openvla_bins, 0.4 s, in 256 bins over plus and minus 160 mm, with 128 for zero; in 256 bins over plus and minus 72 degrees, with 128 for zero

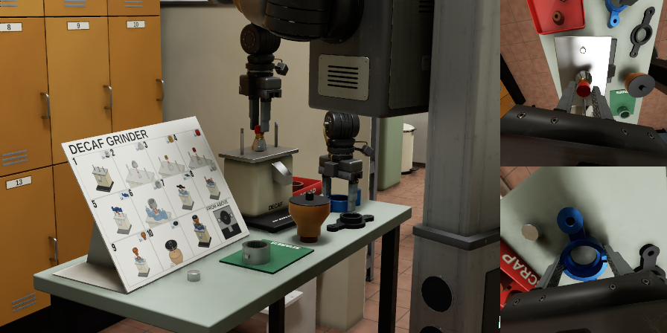R 231 96 1902, -1 98 21, 66 16 -73, 74. L 23 -99 1775, -1 98 22, 59 18 -79, 31. Base. Camera 510, 0 -98 -21

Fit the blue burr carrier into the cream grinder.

128 128 128 128 128 128 157 128 128 128 128 51 111 41 128 128 128
